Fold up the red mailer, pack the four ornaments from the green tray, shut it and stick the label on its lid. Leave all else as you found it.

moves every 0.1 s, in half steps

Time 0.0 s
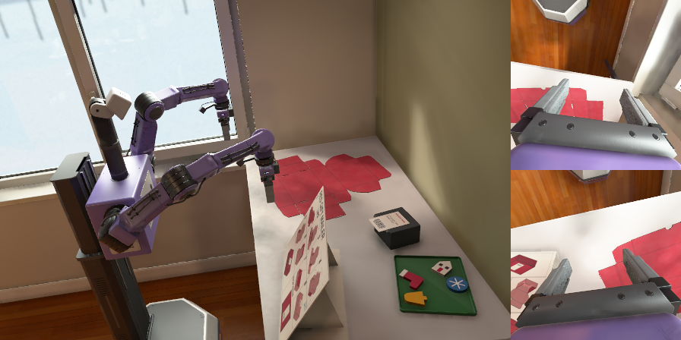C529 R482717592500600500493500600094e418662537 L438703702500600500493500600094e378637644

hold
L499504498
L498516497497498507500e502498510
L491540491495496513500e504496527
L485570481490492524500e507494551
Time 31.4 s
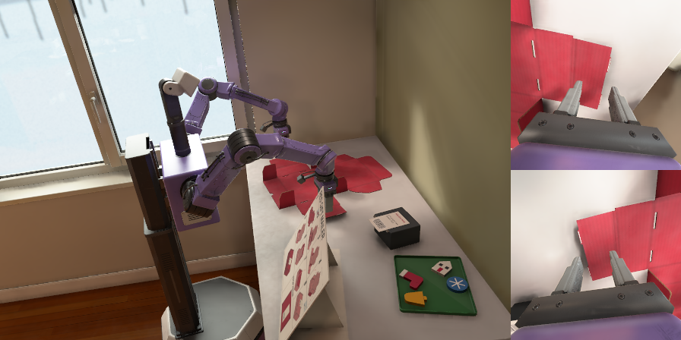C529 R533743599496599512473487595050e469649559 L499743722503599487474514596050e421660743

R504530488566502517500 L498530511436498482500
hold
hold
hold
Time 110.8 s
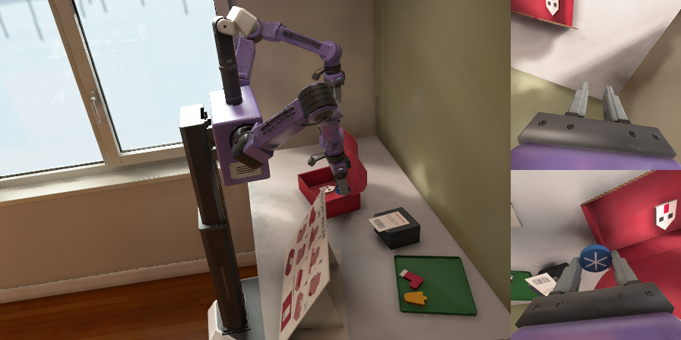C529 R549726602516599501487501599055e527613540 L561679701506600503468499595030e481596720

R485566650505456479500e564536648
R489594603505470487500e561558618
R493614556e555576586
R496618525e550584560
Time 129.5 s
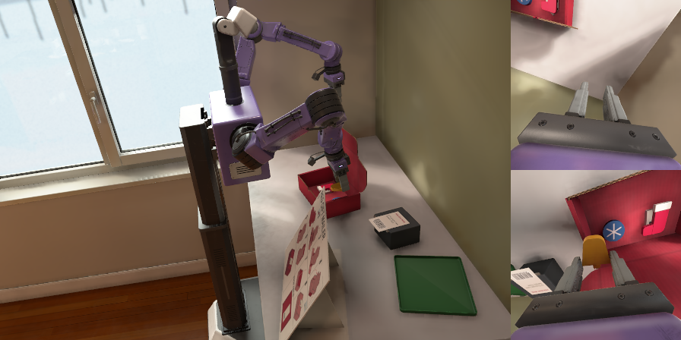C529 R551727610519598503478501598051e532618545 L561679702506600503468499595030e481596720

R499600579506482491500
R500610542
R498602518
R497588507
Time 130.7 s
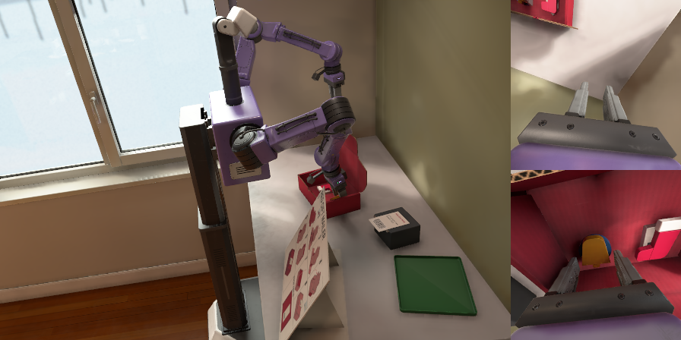C529 R551749619523597507471500596064e542633560 L561679702506600503468499595030e481596720

R494386492e462422453 L489486488500498497500
R486350480498500501494e442402431 L478474476502498496504
R486328459498500504500e423398400 L469462466501496494500
R485322437498500504492e406412373 L462456460501496494503
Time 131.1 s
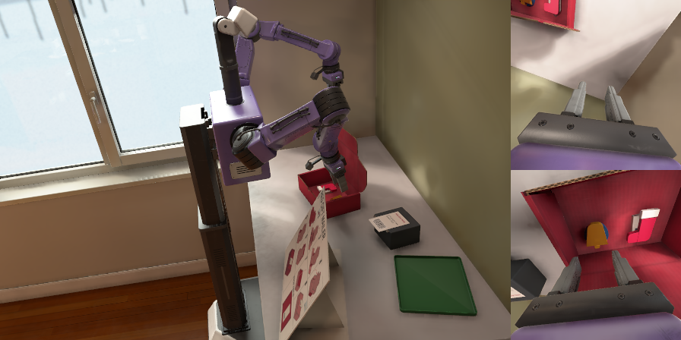C529 R550730617523597507471500596058e535620551 L559676699508600504467499594037e478595719

R490324416497500507500e392434353 L463454458501494494500
R496328407499500508494e384458349 L463456458501494494504e460498513
R508330404497498510500e386482358 L464456459501494494500e468512537
R525332410497498510500e397496381 L465458461501496494500e477524555
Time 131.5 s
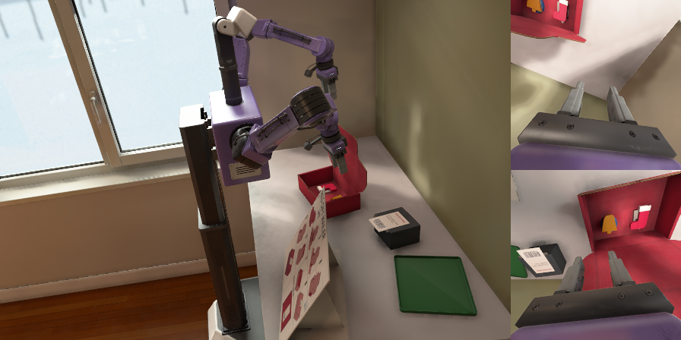C529 R550704604520598506471500596045e519611529 L554669693511599504464500593044e472593719

R559342427497496510500e429502423 L474468474e485520542
R594356446497494510500e467500470 L485482486500498497500e493514525
R631374467496492508500e508494514 Le498506511
R655388481497490507500e538490547
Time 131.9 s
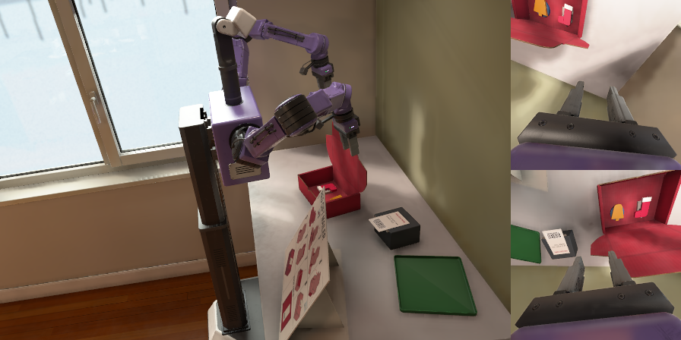C529 R560681595516599506469500595045e511612520 L550665689513599505463500593044e470596724

R669398494496490505500e557490570 L503500500
R664408500498490504500
R623432502
hold
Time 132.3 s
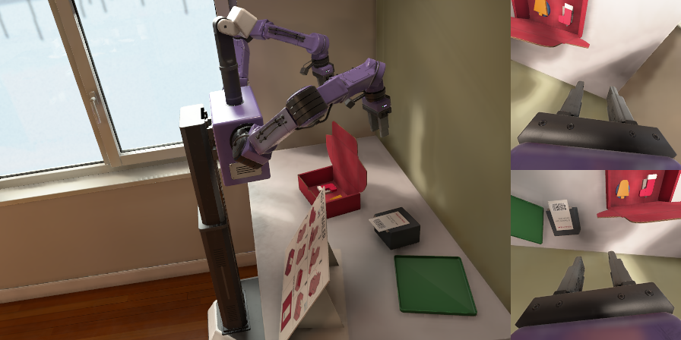C529 R584667594512599505464500593045e519610531 L551665689513599505463500593044e470596725

hold
hold
hold
hold
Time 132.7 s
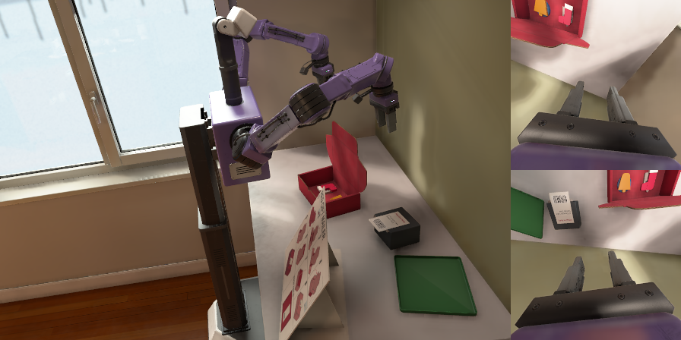C529 R588665594513599505463500593045e520610533 L550665689513599505463500593044e470596725

hold
hold
R501498502
hold
hold
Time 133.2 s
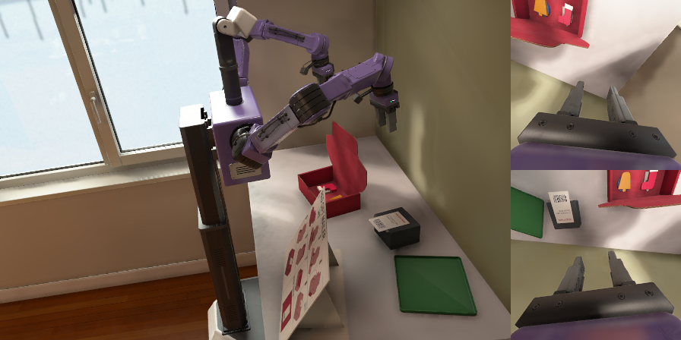C529 R588665594513599505463500593045e520610533 L551665689513599505463500593044e470596725

hold
B499500500
B491500497
R500500500 B477500492
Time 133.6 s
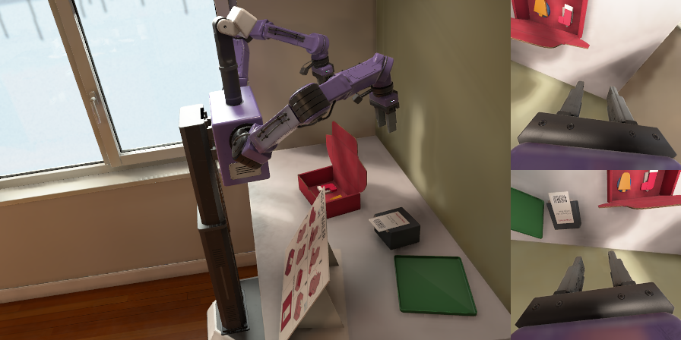C529 R588666594513599505464500593045e520610533 L550666689512599505463500593044e469596724

B460501486
B448501482
B441501481
B442501482
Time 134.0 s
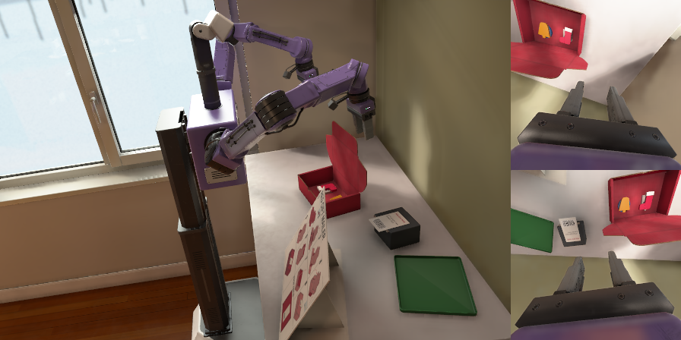C529 R564665584513599504468500595045e497610528 L531665681513599504468500595044e455596721

B448501483
B461500487
B477500493
hold
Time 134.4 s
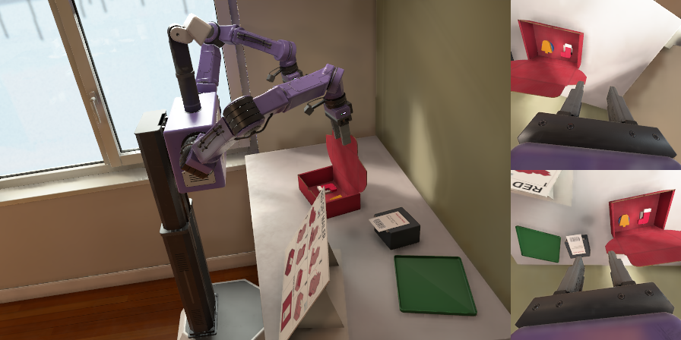C529 R548664579514599504471500596045e477610525 L518665677514599504471500596044e442596719

hold
hold
hold
hold
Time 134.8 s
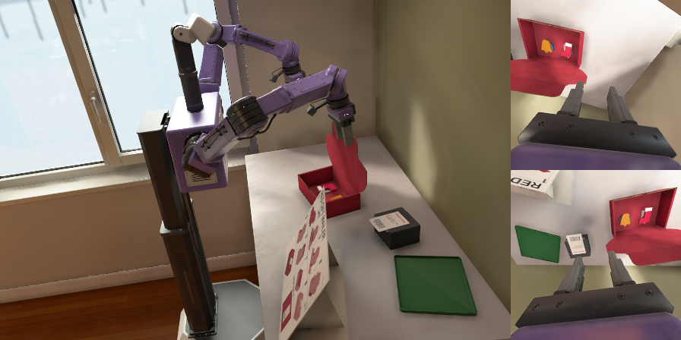C529 R550665579513599504471500596045e477610524 L520665677513599504471500596044e443596719

hold
hold
hold
hold
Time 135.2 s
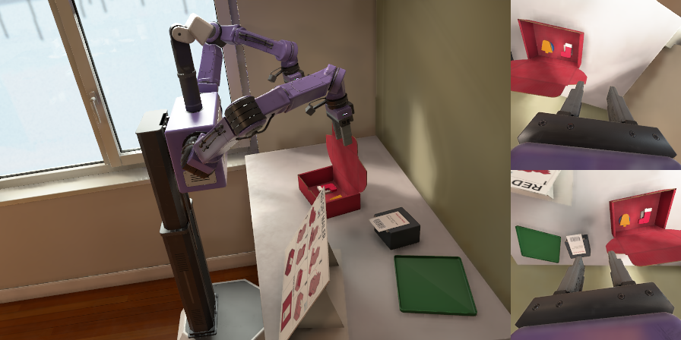C529 R550665579513599504471500596045e477610525 L520665677513599504471500596044e443596719

hold
hold
hold
hold
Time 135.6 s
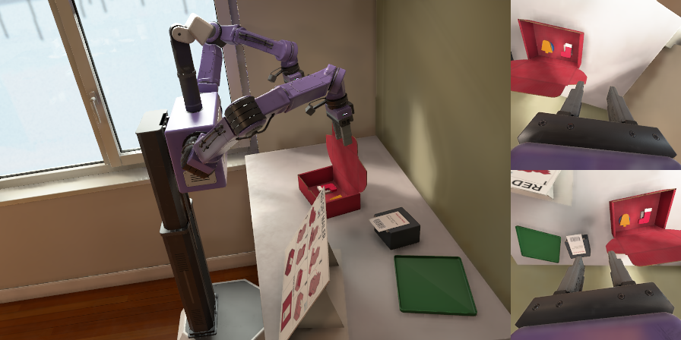C529 R550665579513599504471500596045e477610525 L520665677513599504471500596044e443596719

hold
R500504500 L500504500
R500512500e500512500 L500512500e500512500
R500526500e500526500 L500526500e500526500
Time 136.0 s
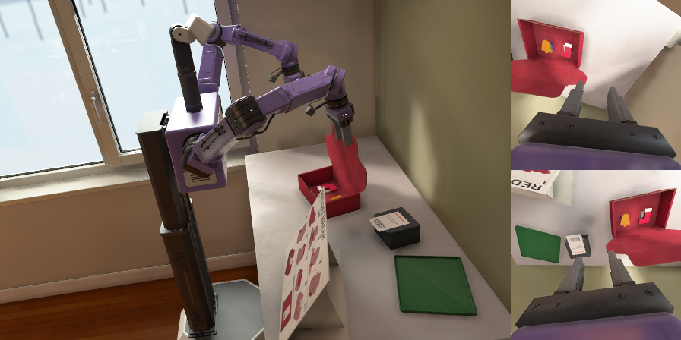C529 R550666579513599504471500596045e477610524 L520666677513599504471500596044e443596719

R500544500e500544500 L500544500e500544500
R500560500e500556500 L500558500e500554500
R500570500e502562499 L500570500e503560500
R500570500e502562499 L500570500e503562500
